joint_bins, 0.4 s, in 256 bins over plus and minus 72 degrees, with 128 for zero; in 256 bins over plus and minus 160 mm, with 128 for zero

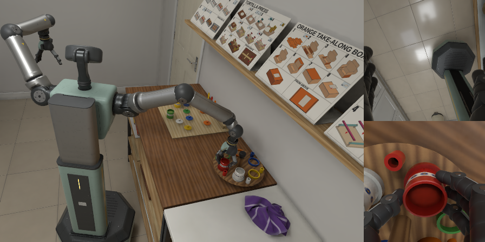R joints 29 131 -98 74 -36 50 4, -31 -810 82, 1 3 -100, 62 78 3, 48, tips 0 -33 144, 23 23 147, 0 33 146, -23 23 146. L joints -18 147 21 88 -83 53 -158, 490 413 319, 0 0 -100, 0 -100 0, 126, tips 0 76 145, 23 -74 147, 0 -74 147, -23 -74 147. Torso joints 686. Base. Camera -1114 -498 1104, 81 -2 -58, 6 -99 12

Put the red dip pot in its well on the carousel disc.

124 123 118 118 142 137 102 67 128 128 128 128 128 128 128 128 128 128 128 128 128 128 128 128 128 128 128 255 128 128 128 128 128 128 128 128 128 128 128 128 128 128 128 128
